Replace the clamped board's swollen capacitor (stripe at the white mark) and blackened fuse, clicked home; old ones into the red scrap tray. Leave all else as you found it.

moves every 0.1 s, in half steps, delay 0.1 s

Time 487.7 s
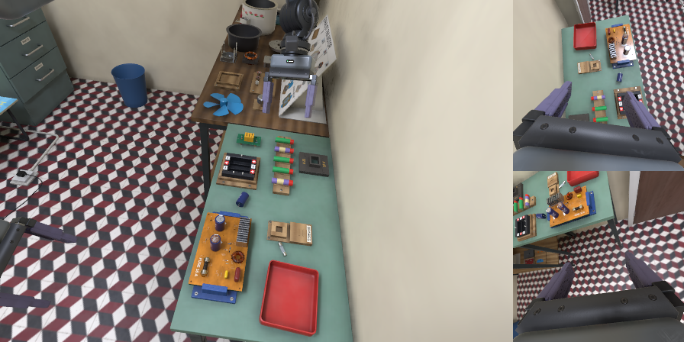C547 R424623299556582514492522403094e392508243 L524598388497582443409522536094e487519487

hold
B505502503
B516508509
B530516517
B539521522
B541521523
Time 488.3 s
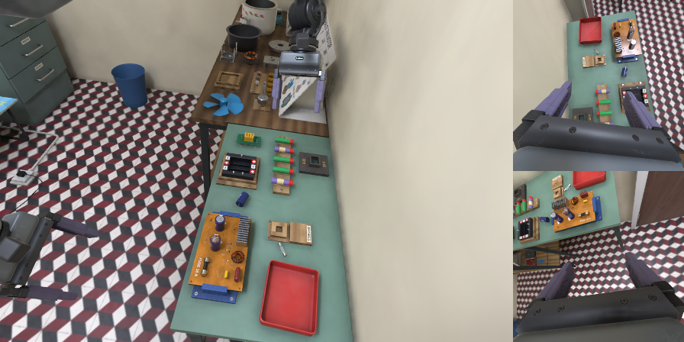C547 R436623304555582516496522403094e403508246 L534598396499582443408522533094e491519493

B535518520
B523512513
hold
hold
hold
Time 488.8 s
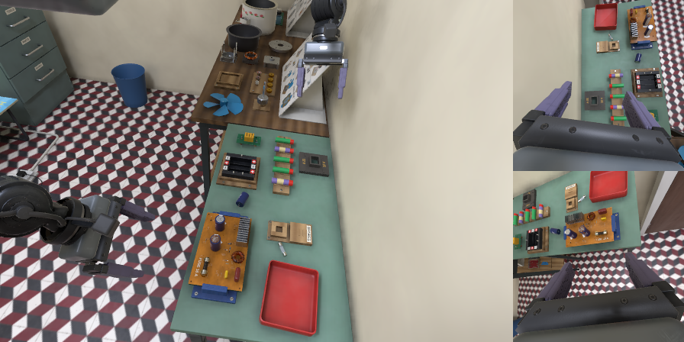C547 R454623312554582519501522403094e428508253 L547598409502582443407522528094e501519505

hold
hold
hold
hold
hold
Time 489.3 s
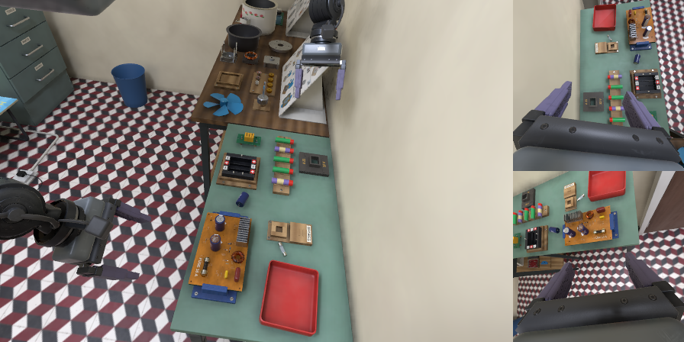C547 R454623312554582519501522403094e427508253 L547598408502582443407522528094e500519504

R511498505499500498486
R524496511497500495500
R544492522496500493500
R560490531492498490500
R573488537491498487500
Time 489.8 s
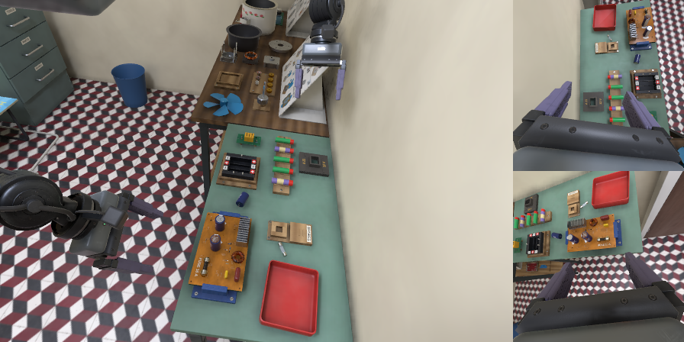C547 R463622316559579516503518402081e425512253 L547598409502582443407522528094e500519504

R580486541489496487500
R582486541487492488500
R580486541486488492500
R574488539487488494500
R565488535487488494500
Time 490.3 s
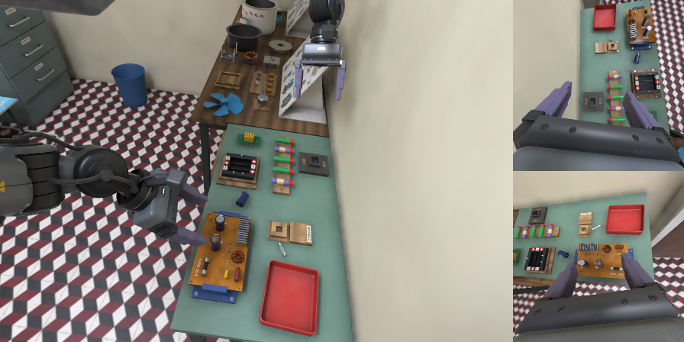C547 R486618327565575512512505401080e420526256 L547598409502582443407522528094e500519504

R545492525491490495500
R527496514495494496500
R513498506
hold
hold
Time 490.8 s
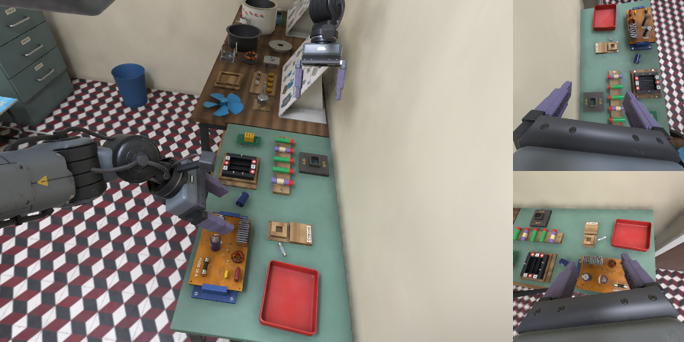C547 R493617330566574511517500401080e419532257 L547598409502582443407522528094e500519504

hold
hold
R496512499499498502460 L495500511
R492526500499498504460 L489500524
R485548500498496508460 L481500545
R480568499499494510500 L475500562
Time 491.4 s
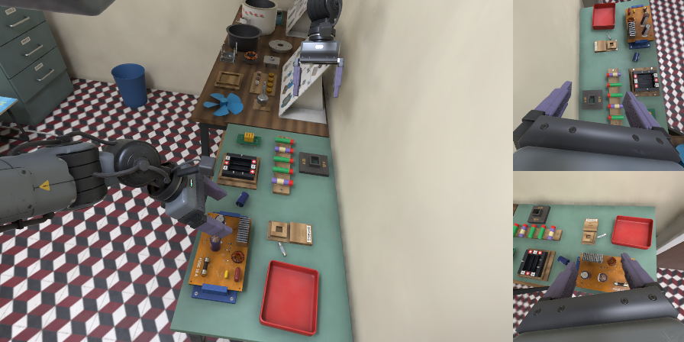C547 R491623330563577512519499402074e418535258 L545597414502582443407522528094e497519509

R478578498499494512464 L469500574
R480580499497494512500 L466500580
R487576501498494508500 L467502576
R498568501498496506500 L471502567
R506556502 L479500548
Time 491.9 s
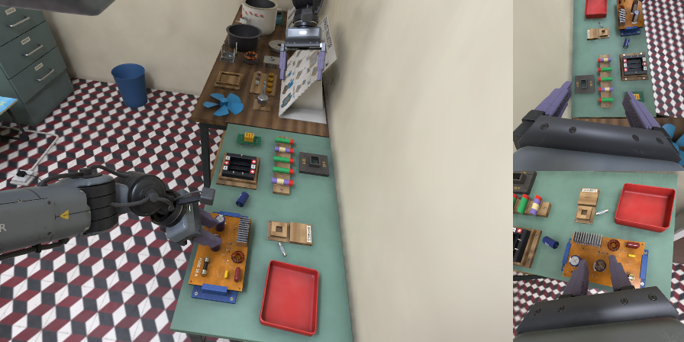C547 R487643330556581514524500403038e416543262 L537598433502582443407522528094e487517522

R512544503 L488500530
R510530501 L494500513
R506518500
R502508499
R500502500
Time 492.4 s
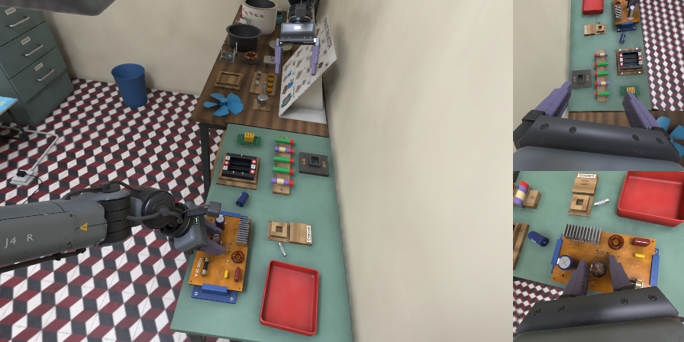C547 R489652331556582513524500403038e416551267 L535598439502582443407522528094e481517527

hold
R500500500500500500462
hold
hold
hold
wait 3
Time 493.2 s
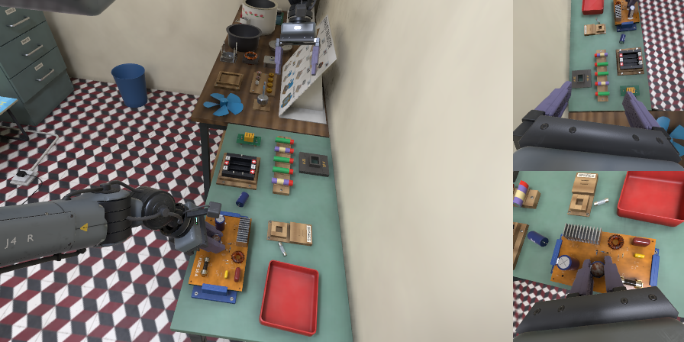C547 R489652330556582513524500403024e416552267 L535598439502582443407522528094e481517527

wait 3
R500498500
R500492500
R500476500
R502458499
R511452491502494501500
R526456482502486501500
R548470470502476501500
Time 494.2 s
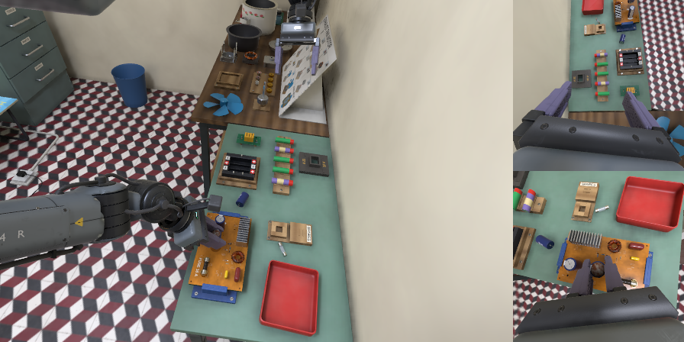C547 R491643329555582516527500404025e419543262 L535598439502582443407522528094e481517527

R566488458504468499500
R578504449504460499500
R586510445505456497500
R588510443508456494500
R586512443508456492500
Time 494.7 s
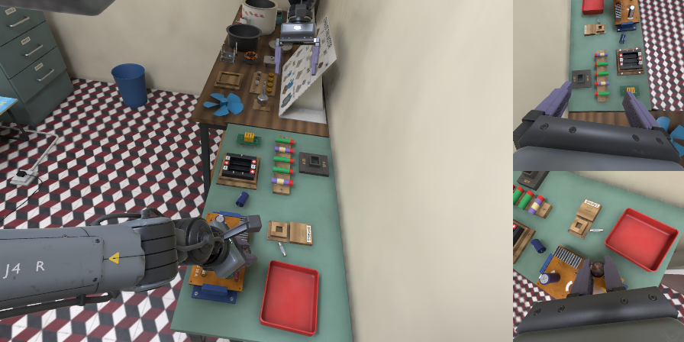C547 R511642316548580537559502419023e429539260 L535598439502582443407522528094e481517527

R583512446509460490500
R578514451509464488500
R561524461507470489500
R543534472504480493500
R523540485503490497500
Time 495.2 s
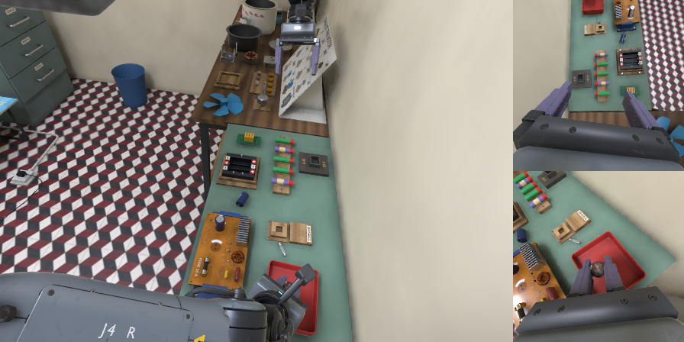C547 R531647302539572558583501444023e446550268 L535597439502582443407522528094e481517527

R508542494501496498515
R501534498
R501522498
R501512498
hold
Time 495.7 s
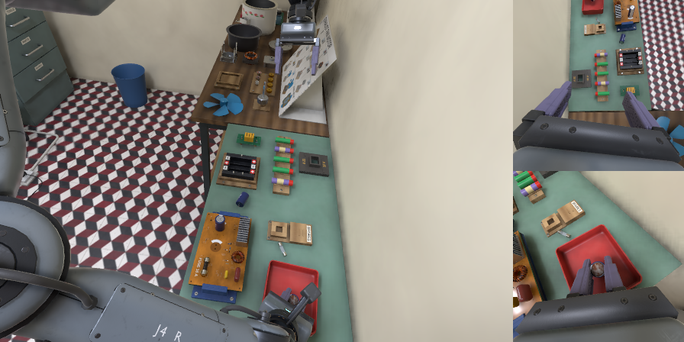C547 R533656301538571560585500447023e451555273 L535598439502582443407522528094e481517527

hold
hold
hold
hold
hold
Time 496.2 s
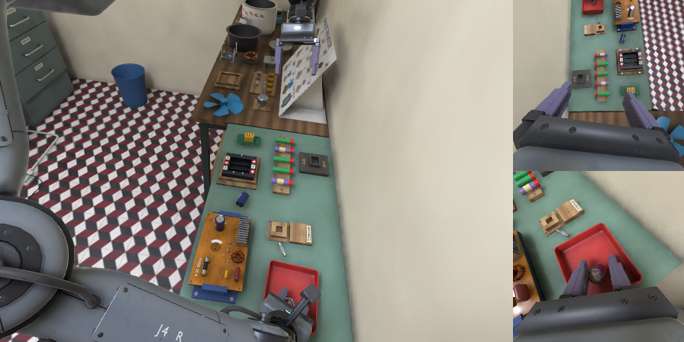C547 R533656301538571560584500446038e451555273 L535598439502582443407522528094e481517527

hold
hold
hold
R500486500500500500504
R498472501
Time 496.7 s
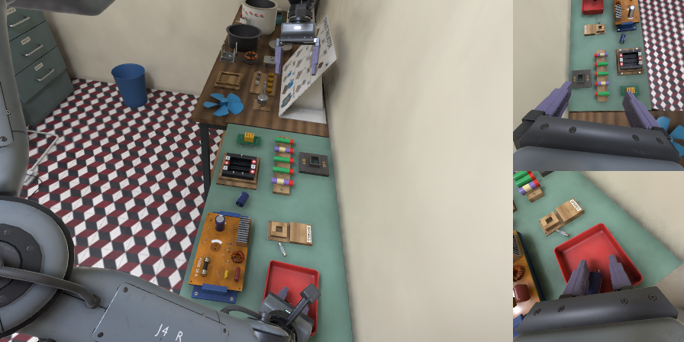C547 R533655301538571560584500446038e450554272 L535597439502582443407522528094e481517527

R493460509493500504500
R487456523485500508500
R481464547473500513500
R469480566463500521500
R464492579456500525500
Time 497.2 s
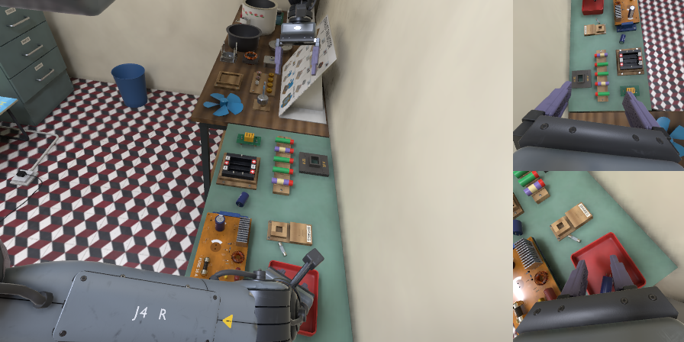C547 R528646311529585544584499446042e446547266 L535598439502582443407522528094e481517527

R461498583451500528500
R458498584449498527500
R458496584449498527500
R461498583451498526500
R465498582456496523500e617520609
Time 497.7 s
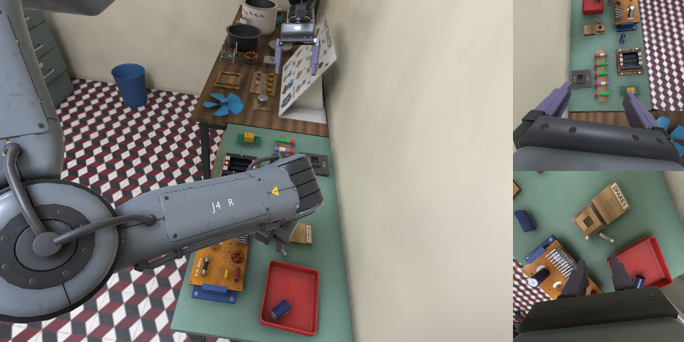C547 R518645332507600505585497448042e460554276 L535598439502582443407522528094e481517527

R469500576466496520500e627476603
R474502563471496515500e618452599
R473506561475496516500e603450609
R468512572477494516500e588458632
R467512582477492516500e570466652
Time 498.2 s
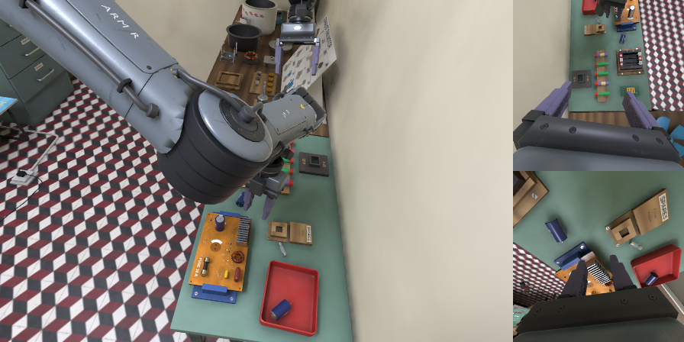C547 R509646354490596474588497453042e495547312 L535598439502582443407522528094e482516527

R469512583477492515500e546476656
R472510573480494513500e521486643
R479506552487496511500e504492605
R489502532492498506500e499494564
R494502513
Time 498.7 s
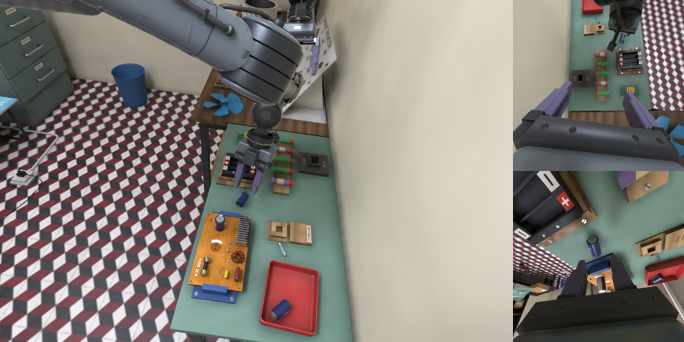C547 R504649371482590460591500458042e502543341 L535597439502582443407522528094e481517527

hold
R500500500
hold
hold
hold
R498508499500498500500
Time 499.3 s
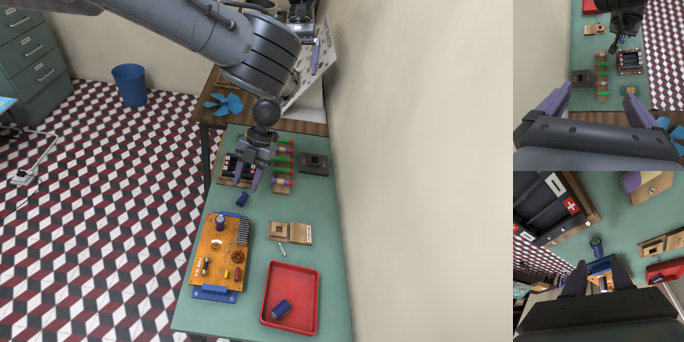C547 R503649372481589459591500458042e502543345 L535598439502582443407522528094e481517527

R499518498e499500512
R497530497e497500520
R499538498500498500500
R497540495
R497536497
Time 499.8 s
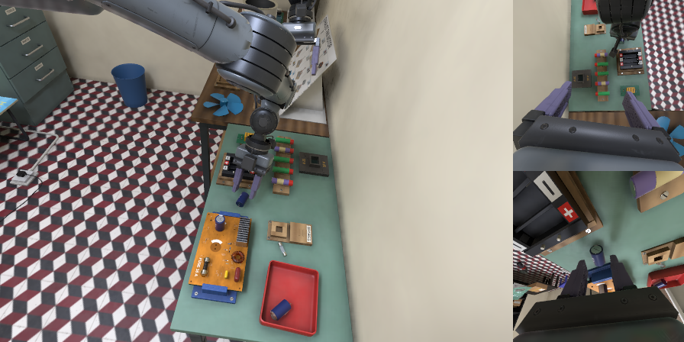C547 R502657371482589458591500460042e500546349 L535598439502582443407522528094e481516527

R501524498
R502514501
R500506500
hold
R500500500500500500460
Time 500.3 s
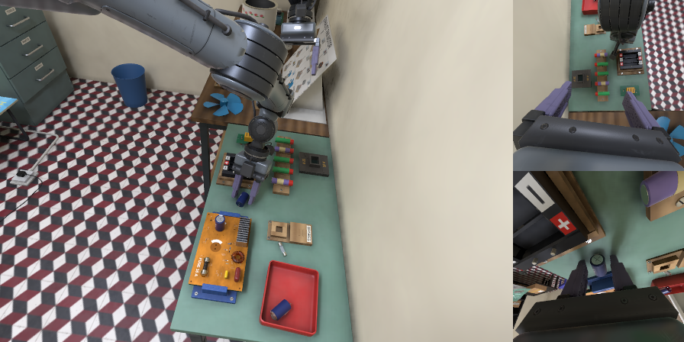C547 R502661370482589458591500460042e499548351 L535598439502582443407522528094e481516527

R500500500500500500460
R500500500500500500460
hold
R500500500500500500469
hold
hold
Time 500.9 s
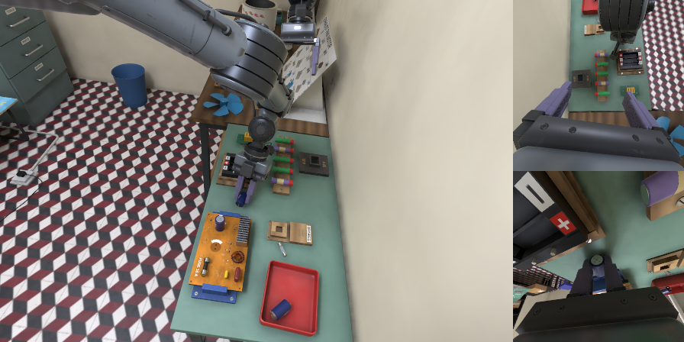C547 R502661370482589458591500460024e499548351 L535598439502582443407522528094e481516527

hold
hold
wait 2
R500488500
R501474498502500501500
R500462492511498499500
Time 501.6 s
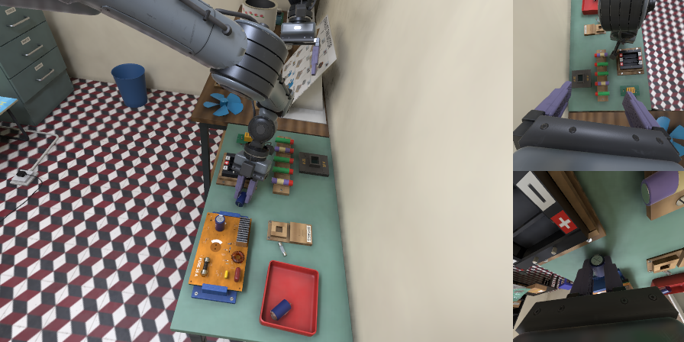C547 R502659371482589459592500460023e500546349 L535598439502582443407522528094e481516527

R496456484521498498500
R492458477536498496500
R490464475549496495500
R488468470555496494500
R487470472558496491500
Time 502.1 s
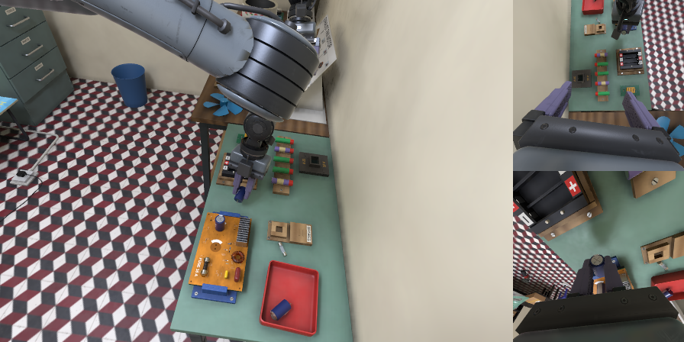C547 R501649366487598483593506463023e503537321 L535597439502582443407522528094e481516527

R485468471559496489500
R486468469559494489500
R487470465559494489500
R484474458559494487500
R481482447561492483500
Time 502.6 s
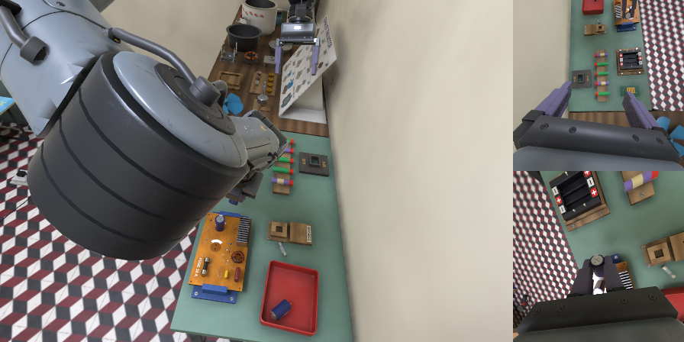C547 R497640358497593536595514473023e480529277 L535597439502582443407522528094e481516527

R478490436559492483500
R476498423557492480500
R473506416554492477500
R475516425545494481500
R479524440535496485500
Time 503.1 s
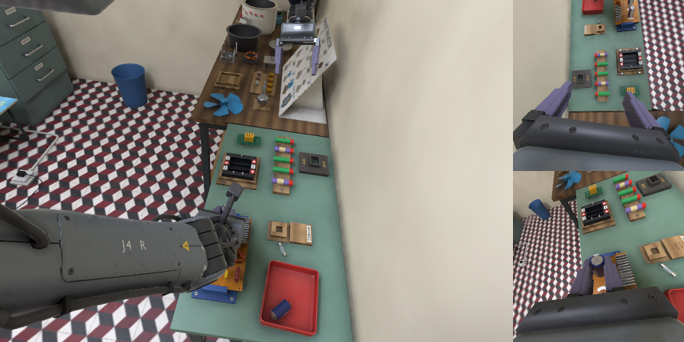C547 R491637340507561579599506487023e453528261 L535598439502582443407522528094e481516527

R487534465524498490500
R492542483512498495500
R497534495
R501522498
R501512498
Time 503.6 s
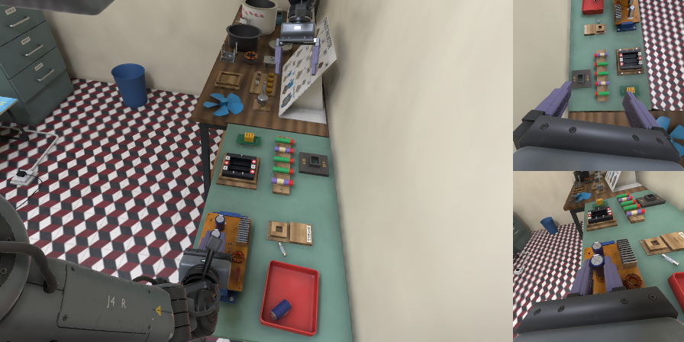C547 R487646331509544589599500490023e453539264 L535597439502582443407522528094e481516527

hold
hold
hold
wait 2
R500502500
R500506500
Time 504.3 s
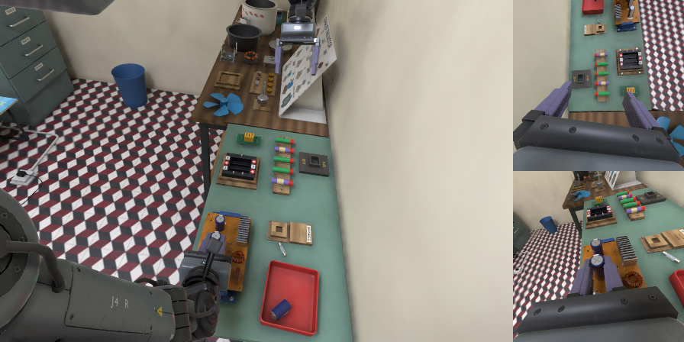C547 R487648331509545589599500490023e453539265 L535598439502582443407522528094e481516527

R498508499
R498510499
R501512498
R500516500
R500520500
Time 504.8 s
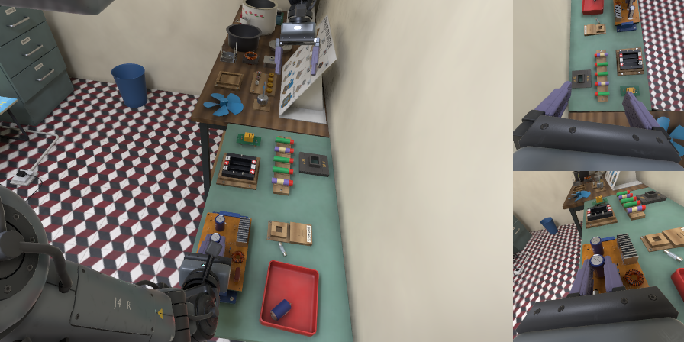C547 R487649331509543590599500490023e453542266 L535598439502582443407522528094e481516527

R500524500
R501524498
R500520500
hold
hold
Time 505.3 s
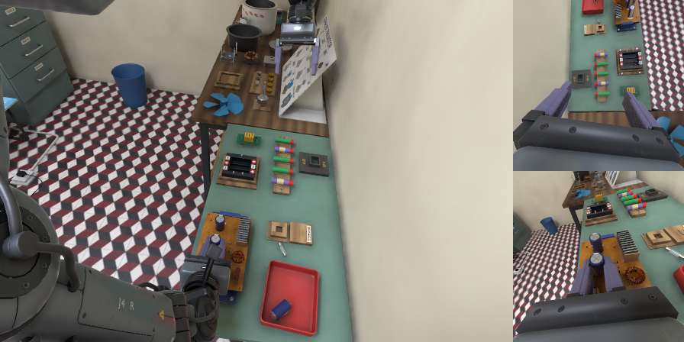C547 R487651331509543590600500490023e453543267 L535598439502582443407522528094e481517527

hold
R500506500
R500504500
R500502500
R500500500
R500498500
R500496500498500499513
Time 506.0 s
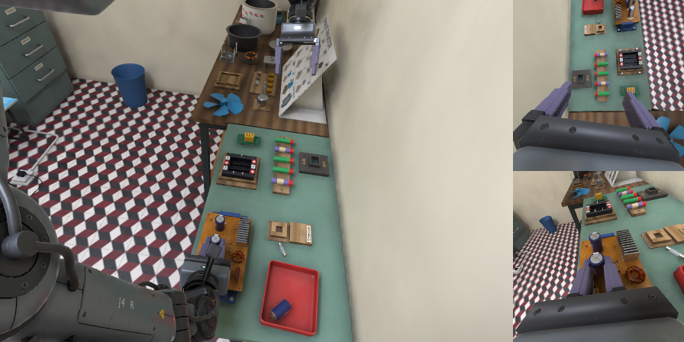C547 R487652331509545589599500490023e453543267 L535598439502582443407522528094e481517527

hold
hold
hold
R499500498
hold
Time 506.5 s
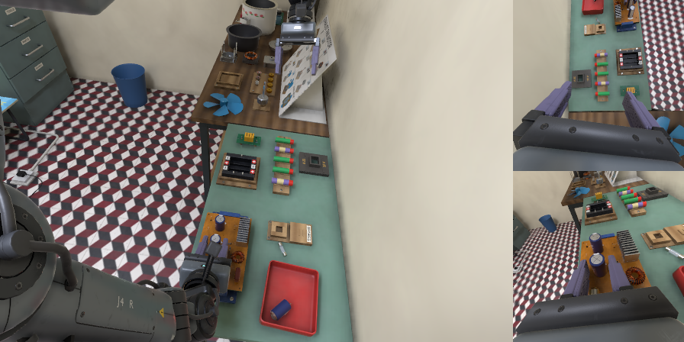C547 R487651331509545589599500490036e453542266 L535597439502582443407522528094e481516527

R501500498
R502496494
R501488490
R499478481
R497472474498500501494
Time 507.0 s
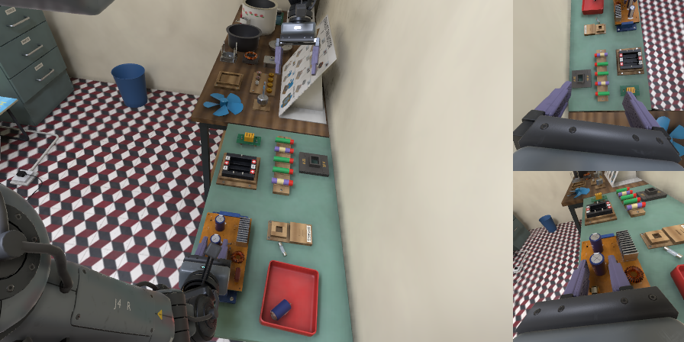C547 R487649329509545589599500490036e452539265 L535597439502582443407522528094e481516527

R493472471491500502500
R495476472481500501500e494446478
R492484477468500504500e488440476
R491490481460500503500e471446476
R486494482457500505500e470458481
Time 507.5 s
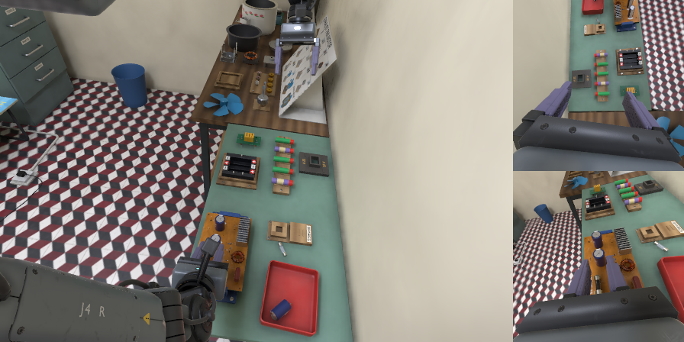C547 R486643322509558581599500489030e450528260 L535598439502582443407522528094e481517527

R488496482457498505500
R493496488468498502500
R498498493481500501500
R499500498491500502500
hold
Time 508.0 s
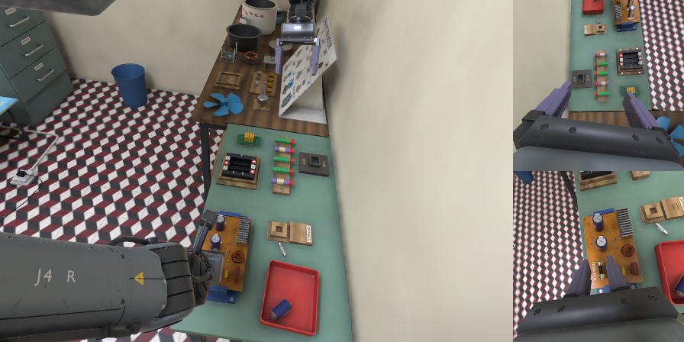C547 R483642318506582557599500489030e444520256 L535598439502582443407522528094e481517527

R500500500
hold
hold
hold
R500508500500500500491
R500516500
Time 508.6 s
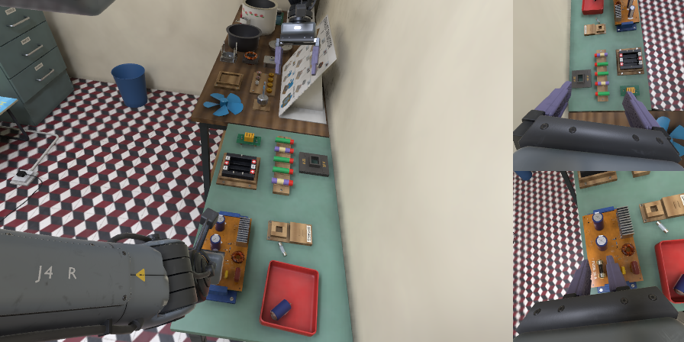C547 R483642318506582557599500490030e444520256 L535597439502582443407522528094e481517527

R499526502
R500534500
R500534500
R500530500
R502522501
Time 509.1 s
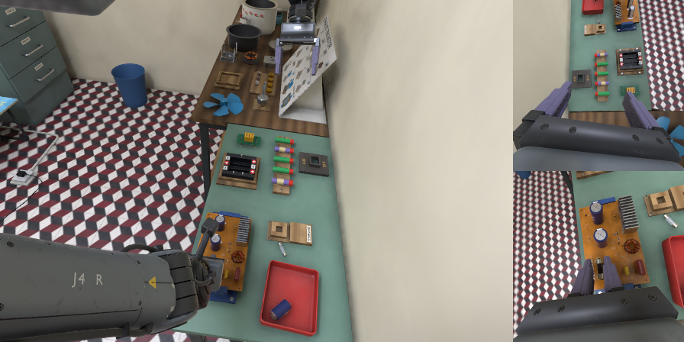C547 R483650318506582557599500490021e449525258 L535598439502582443407522528094e481517527

R500512500
R500504500
hold
hold
R500500500500500500479
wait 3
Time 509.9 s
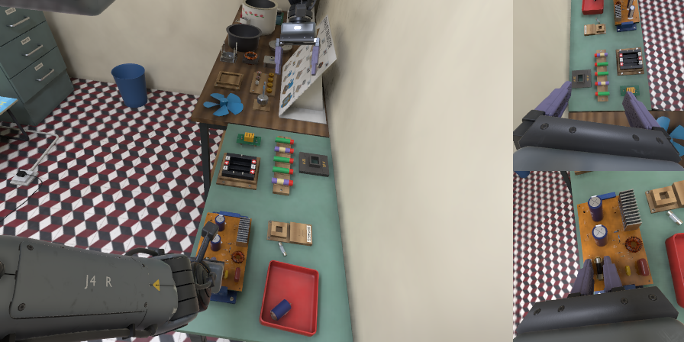C547 R483653319506582557599500490021e450527259 L535598439502582443407522528094e481517527

hold
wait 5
R500498500
R502492501
R502480501
R502468499500502500500
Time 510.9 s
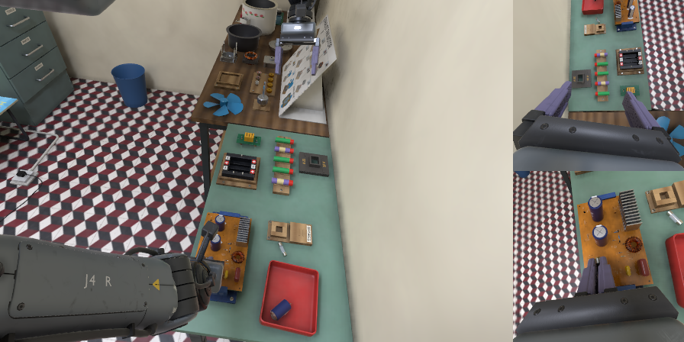C547 R483651319506582557599500490008e449526259 L535598439502582443407522528094e481517527

R507462498495510503500
R511462499490520506500
R519476497486532506500
R528490495482544505500
R535496495478552504500
